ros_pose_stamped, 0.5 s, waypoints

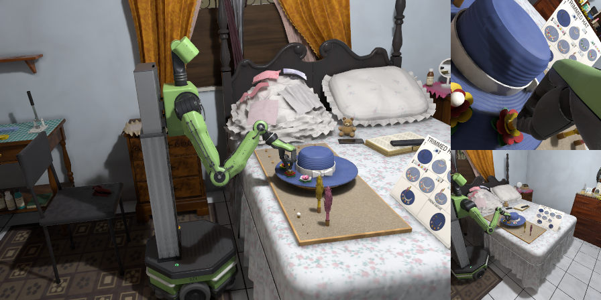R 497 -316 124, 6 -25 -97, 95 -29 13, 0, tips 14 40 124, 17 50 125, 7 44 69, -10 41 61. Base. Camera 60 -1944 872, 9 93 -36, 99 -12 -7
pose: {position: {x: 0.4974, y: -0.3158, z: 0.1238}, orientation: {x: 0.803, y: 0.582, z: -0.050, w: 0.120}}
gripper: {position: 0.0000}
thumb: {thumb_x: 0.0140, thumb_y: 0.0404, thumb_z: 0.1239}
index: {index_x: 0.0171, index_y: 0.0500, index_z: 0.1252}
middle: {middle_x: 0.0067, middle_y: 0.0440, middle_z: 0.0688}
ring: {ring_x: -0.0102, ring_y: 0.0411, ring_z: 0.0608}
base: {forward: 0.0000, left: 0.0000, turn_left: 0.000}

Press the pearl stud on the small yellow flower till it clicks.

pose: {position: {x: 0.4970, y: -0.3172, z: 0.1215}, orientation: {x: 0.804, y: 0.581, z: -0.055, w: 0.114}}
thumb: {thumb_x: 0.0157, thumb_y: 0.0474, thumb_z: 0.1220}
index: {index_x: 0.0185, index_y: 0.0396, index_z: 0.1211}
middle: {middle_x: 0.0066, middle_y: 0.0440, middle_z: 0.0687}
ring: {ring_x: -0.0102, ring_y: 0.0411, ring_z: 0.0612}
base: {forward: 0.0002, left: 0.0000, turn_left: 0.001}
